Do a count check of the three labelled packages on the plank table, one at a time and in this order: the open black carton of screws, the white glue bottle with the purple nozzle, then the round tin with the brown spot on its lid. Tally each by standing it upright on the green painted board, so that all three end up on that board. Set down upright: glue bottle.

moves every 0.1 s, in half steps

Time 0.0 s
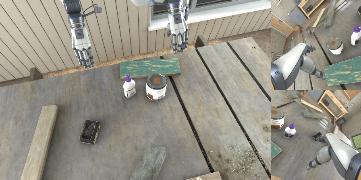C558 R439654393500600500522500402096t515488623i521606624m504606625r487607622l472604602e404613477 L538652410499600500478500598096t515512623i521394624m504394625r487393622l472396602e558654471

hold
R500498498498504498500 L504496498500502502500
R500498492498510496500 L510492493498502504500e516496491
R499496486496518494500 L517484487496504506500e529494486
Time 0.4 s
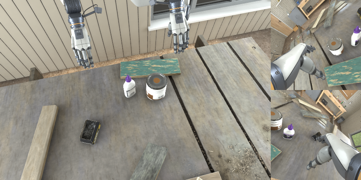C558 R439654392501600499518499402096t515488623i521606624m504606625r487607622l472604602e404614477 L539651409498600499479500598096t515512623i521394624m504394625r487393622l472396602e559654471

R497492478492526492500 L527476478495508510500e539490480
R497490476489532491500 L535470474495510512500e549484477
R496492474489536491500 L542462467493512514500e561478474
R496492474491536490500 L544460465491512517500e567474478
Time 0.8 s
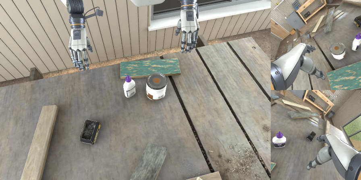C558 R439652386507599491492491401096t515488623i521606624m504606625r487607622l472604602e405615475 L547644403487599495487504599096t515512623i521394624m504394625r487393622l472396602e570651466

R498490474489536489500 L546458463491512519500e569472482
R498490474489536489500 L546458463491512519500e567468486
R496492474489536489500 L548458463493514518500e551472487
R496492474489536489500 L548458465493514518500
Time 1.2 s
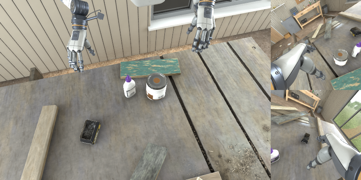C558 R438650380511597480465485407096t515488623i521606624m504606625r487607622l472604602e405615471 L557634394473596491496508600096t515512623i521394624m504394625r487393622l472396602e583644462

R498492474489536489500 L546458465491514519500
R498490474489536491500 L546460463491512519500
R498490474491534490500 L546460463491512519500
R498492474491534488500 L544460463491512517500
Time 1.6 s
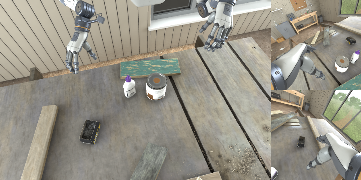C558 R438648374512595470441482421096t515488623i521606624m504606625r487607622l472604602e405613464 L566625387459591489505514599096t515512623i521394624m504394625r487393622l472396602e587639458

R498492472489536489500 L546460463491512517500
R498492472489536489500 L546460463491512517500
R498492474489536489500 L546460465491512519500
R498492474489536489500 L540464468493512516500
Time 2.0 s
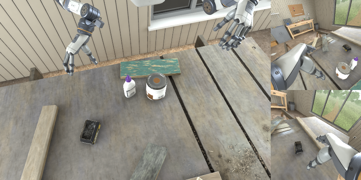C558 R437646368510591460421483441096t515488623i521606624m504606625r487607622l472604602e409618456 L575616379446583488512522597096t515512623i521394624m504394625r487393622l472396602e591631452

R500490474489534489500 L534470472495510512500
R500490474489534489500 L529476478495508510500
R500492474491536490500 L519484485496504508500
R500492472491536490500 L512490491498502504500
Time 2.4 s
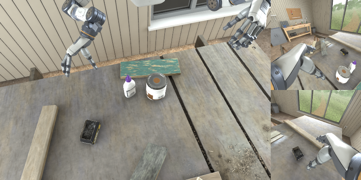C558 R437644362505587451407486466096t515488623i521606624m504606625r487607622l472604602e418627447 L580611374440579489515525596096t515512623i521394624m504394625r487393622l472396602e593624449

R500492472489536489500 L504496496
R498492474489536489500
R498492474489534491500
R498492472489536491500
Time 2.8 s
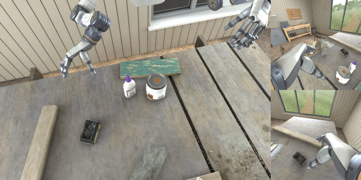C558 R437642356497583444401492493096t515488623i521606624m504606625r487607622l472604602e428631438 L580611374440579489515526595096t515512623i521394624m504394625r487393622l472396602e593623448

R500492472489536489500
R500490470489534489500
R500488464489532491500
R499482442494522492500
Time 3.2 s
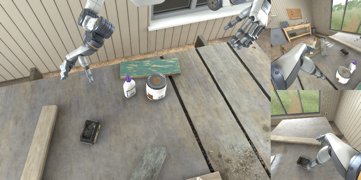C558 R436639348489579440402499518096t515488623i521606624m504606625r487607622l472604602e439630429 L580611374440579488515526595096t515512623i521394624m504394625r487393622l472396602e593623448

R495472414498510496500e547450441
R494468404e549436439
R495468406
R495474418
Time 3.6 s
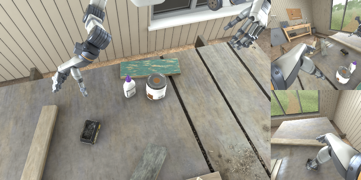C558 R435634331488579440402501521096t515488623i521606624m504606625r487607622l472604602e450618417 L580611374440579489515526595096t515512623i521394624m504394625r487393622l472396602e593623448

R496478436
R498486458
R497492480
R498498494
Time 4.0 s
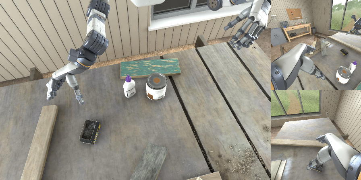C558 R434631321488579440402501520096t515488623i521606624m504606625r487607622l472604602e458607412 L580611374440579489515526595096t515512623i521394624m504394625r487393622l472396602e593623448

hold
hold
R500502500 L500502500
R500508500 L500508500
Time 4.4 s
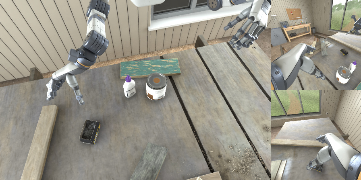C558 R434631321488579440402501520096t515488623i521606624m504606625r487607622l472604602e458607412 L580611374440579489515526595096t515512623i521394624m504394625r487393622l472396602e593623448

R500516500e498518500 L500516500e498518500
R500526500e498530500 L500526500e498528498
R500534500e498538500 L500534500e500536498
R500542500e498542500 L500542500e500542500
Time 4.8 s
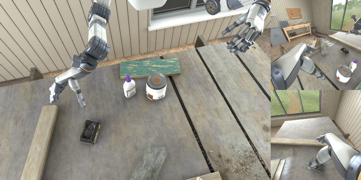C558 R434638321488579440402501520096t515488623i521606624m504606625r487607622l472604602e458613412 L580618374440579489515526595096t515512623i521394624m504394625r487393622l472396602e593629448

R500550500e500548502 L500552500e500550502
R500558500e500552502 L500558500e498552504
R500552500e500548502 L500550500e498548504
R500542500e500544500 L500542500e500542502
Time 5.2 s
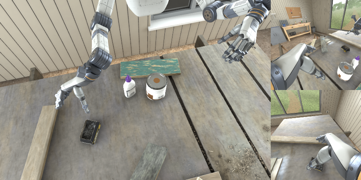C558 R434649321488579440402501520096t515488623i521606624m504606625r487607622l472604602e458623412 L580629374440579488515526595096t515512623i521394624m504394625r487393622l472396602e593639449

R500540500e500542500 L500540500e500542500
R500542500e500544500 L500542500e500544500
R500544500e500544500 L500544500e500546500
R500544500e500544500 L500544500e500544500
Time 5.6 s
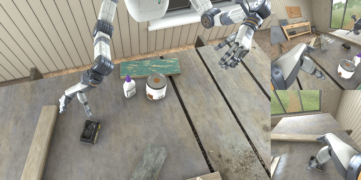C558 R434658322488579440402501520096t515488623i521606624m504606625r487607622l472604602e458633412 L580639374440579489515526595096t515512623i521394624m504394625r487393622l472396602e593649449

R500544500e500544500 L502544500e500544500
R500546500e500544500 L500544500e500546500
R500544500e500544500 L500544500e500546500
R500544500e500544500 L500544500e500546500
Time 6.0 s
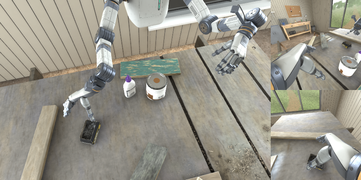C558 R434668322488579440402501520096t515488623i521606624m504606625r487607622l472604602e458643412 L580649374440579488515526595096t515512623i521394624m504394625r487393622l472396602e593659449

R500546500e500546500 L500546500e500546500
R500544500e500546500 L500544500e500546500
R500544500e500544500 L500544500e500544500
R500544500e500544500 L500544500e500544500
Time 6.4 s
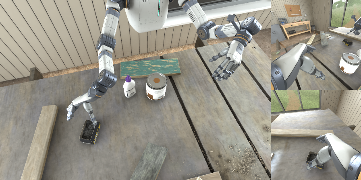C558 R434678321488579440402501520096t515488623i521606624m504606625r487607622l472604602e458652412 L580658374440579489515526595096t515512623i521394624m504394625r487393622l472396602e593668449

R500544500e500544500 L500544500e500544500
R500542500e500544500 L500542500e500544500
R500542500e500544500 L500544500e500544500
R500538500e500542500 L500540500e500542500
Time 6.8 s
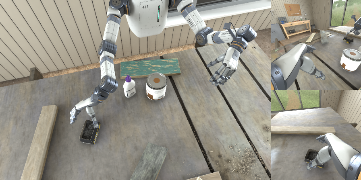C558 R434687322488579440402501520096t515488623i521606624m504606625r487607622l472604602e458662412 L580668374440579489515526595096t515512623i521394624m504394625r487393622l472396602e593678449

R500532500e500538500 L500532500e500536498
R500522500e500528500 L500522500e500526498
R500512500e500514500 L500512500e500514498
hold
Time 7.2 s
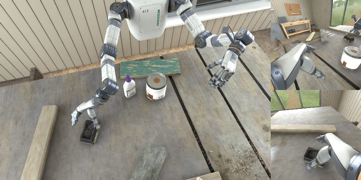C558 R434691321488579440402501520096t515488623i521606624m504606625r487607622l472604602e458668412 L580672374440579489515526595096t515512623i521394624m504394625r487393622l472396602e593684448

hold
hold
hold
R498516498t500505501i500495501m500495500r500495500l500497502
R498530498500498502500
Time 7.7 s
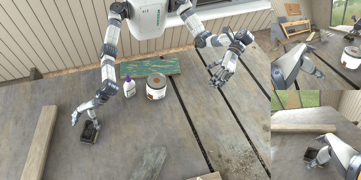C558 R434692321488579440402501520096t515489623i521604625m504605625r487606622l472604603e458668412 L580672374440579489515526595096t515512623i521394624m504394625r487393622l472396602e593684448

R500542498i500495501m500495500r500495500l500497502
R498544500t500506501i500497500m500499500r500497500l500497501
R500538500t500515502i500492501m500497500
R500530500t500501500i500499500m500498500
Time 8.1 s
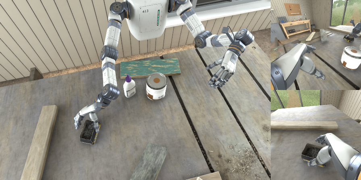C558 R434702321488579440402500519082t515501625i521596626m504600625r488600622l472599605e458672413 L580672374440579489515526595096t515512623i521394624m504394625r487393622l472396602e593684448

R500516500i500502500
R500506500
hold
hold
Rt500505500i500496500m500495500r500495500l501485505
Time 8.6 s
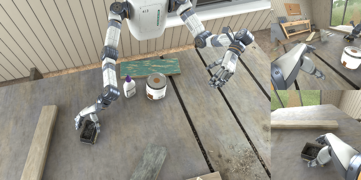C558 R434703321488579440402500519089t515495624i521599626m504599625r488600622l472599605e458673413 L580672374440579489515526595096t515512623i521394624m504394625r487393622l472396602e593684448

Rl501483505
Rt500505500i500496500m500495500r500495500
Rt500505500i500496500m500495500r500495500l500493501
Rt500505500m500495500r500495500l500501500
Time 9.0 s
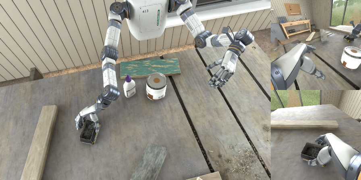C558 R434703321488579440402500519075t515502624i521593626m504592625r488593622l473583609e458673413 L580672374440579489515526595096t515512623i521394624m504394625r487393622l472396602e593684448

Rt500505500i500496500m500495500r500495500l500501500
Rt500505500i500496500m500495500r500495500
Rt500505500m500495500r500495500
Rt500499500i500496500m500495500r500495500
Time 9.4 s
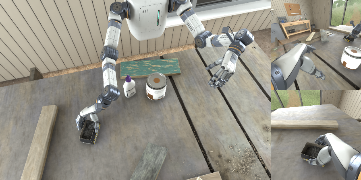C558 R434703321488579440402500519066t515506624i521589626m504586625r488586622l473585609e458673413 L580672374440579489515526595096t515512623i521394624m504394625r487393622l472396602e593684448

Rt500499500m500495500r500495500
Ri500496500m499500500r500495500
Ri500496500m500501500r500501500
Ri500496500r500501500
Ri500496500
Rt500509500m500497500r500499500
Rt501519499i500492499m500495499r500498500
Rt501527498i500488499m500493499r500497500l500499500
Rt501525498i500487499m500493499r500496500
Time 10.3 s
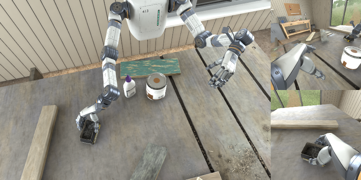C558 R434703321488579440402500519062t515507624i521584625m504585625r488585622l473585609e458673413 L580672374440579489515526595096t515512623i521394624m504394625r487393622l472396602e593684448

Rt501526497i500485499m500491499
Rl500499500
hold
Rr500496500l500499500
R500494500 L500496500
R500486500e498486500 L500486500e500488502
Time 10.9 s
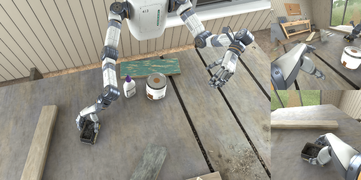C558 R434703321488579440402500519061t516508625i521583626m504584625r488584622l473584609e458673413 L580672374440579489515526595096t515512623i521394624m504394625r487393622l472396602e593684448

R500474500e498474500 L500476500e500476502
R500460500e498464500 L500466500e500466502
R500452500e498460500 L500460500e500462500
R500444500t501526496i499490498m501488498l500498500e498458500 L502450500e500456498
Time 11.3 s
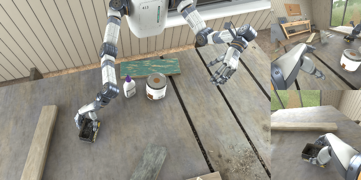C558 R434696321488579440402500519057t515509625i521579626m503585626r487584622l473584609e458666413 L580665374440579489515526595096t515512623i521394624m504394625r487393622l472396602e593677448

R500446502e498460500 L502454502e500458498
R500450502e498460500 L500456502e500460500
R500458500e500460500 L500462500e500462502
R500460500t500526496r501495499l500497500e500462500 L500462500e500464502
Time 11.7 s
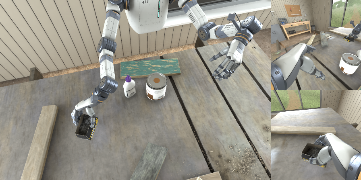C558 R434686321488579440402500519057t515509625i521579625m503584626r487584622l472583609e458657413 L580655374440579489515526595096t515512623i521394624m504394625r487393622l472396602e593667447

R502460500e500464500 L500464502e500464500
R502458500e498464500 L500464502e498466500
R502462502e498464500 L500466500e498466502
R500460502e500464502 L500464500e500464502
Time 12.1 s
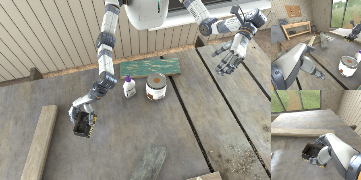C558 R434678321488579440402500519057t515509625i521578625m503584626r487583622l472582609e458649413 L580647374440579489515526595096t515512623i521394624m504394625r487393622l472396602e593660447

R500458502e500462500 L500462502e500462502
R500458500e500460500 L500460502e500462500
R500460500e498462500 L500462500e500462500
R500462500e498464500 L500466500e498466500
